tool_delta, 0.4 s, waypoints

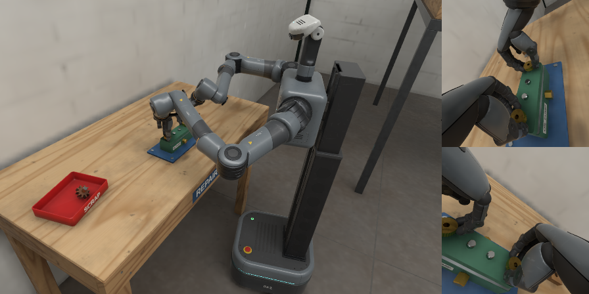R -124 666 1170, 0 100 0, -83 0 56, 24, tips 18 25 124, 25 64 124, 6 67 124, -14 43 56. L -186 666 1053, 1 100 -1, 17 -1 -98, 25, tips 20 -24 124, 25 -66 124, 6 -64 124, -14 -43 56. Camera 1634, 4 56 83, 100 -7 0

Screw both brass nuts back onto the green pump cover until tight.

R494502480500500486513t499491499i501511500m500510500r500499504 L500500467503502481512t499508499i501489500m500489500r500502504
